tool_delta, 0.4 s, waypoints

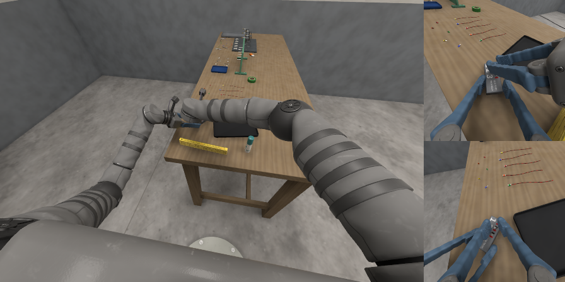R -50 528 620, 9 71 70, 99 1 -13, 16. L -90 549 594, 69 57 45, 54 1 -84, 41. Camera 572, 0 77 64, 100 0 0

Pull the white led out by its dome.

R498501508500500500484 L498500501500500500490
